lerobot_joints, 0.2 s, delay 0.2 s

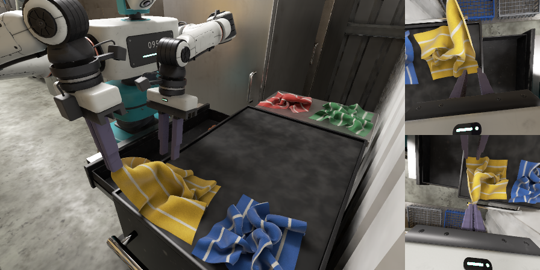R joints 111 72 -92 103 -77 102 -56, 423 -370 1097, 5 7 -100, 100 0 5, 2. L joints 104 -16 -98 67 -72 75 -5, 402 -201 1017, 1 -17 -99, -100 -7 0, 30. Torso joints 402. Base. Camera 780 -538 1382, -52 67 -53, 79 61 0
{"right_j1.pos": 111.0, "right_j2.pos": 71.5, "right_j3.pos": -91.6, "right_j4.pos": 103.4, "right_j5.pos": -77.4, "right_j6.pos": 101.6, "right_j7.pos": -56.4, "right_grip.pos": 1, "left_j1.pos": 104.0, "left_j2.pos": -16.2, "left_j3.pos": -98.0, "left_j4.pos": 66.6, "left_j5.pos": -72.0, "left_j6.pos": 75.0, "left_j7.pos": -5.3, "left_grip.pos": 23, "t1.pos": 401.7, "forward.pos": 0.0, "left.pos": 0.0, "turn_left.pos": 0.0}

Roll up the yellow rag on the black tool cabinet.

{"right_j1.pos": 111.0, "right_j2.pos": 71.5, "right_j3.pos": -91.6, "right_j4.pos": 103.4, "right_j5.pos": -77.4, "right_j6.pos": 101.6, "right_j7.pos": -56.4, "right_grip.pos": 0, "left_j1.pos": 100.6, "left_j2.pos": -17.1, "left_j3.pos": -100.9, "left_j4.pos": 67.1, "left_j5.pos": -74.5, "left_j6.pos": 71.3, "left_j7.pos": -4.2, "left_grip.pos": 23, "t1.pos": 401.8, "forward.pos": 0.0, "left.pos": 0.0, "turn_left.pos": 0.0}
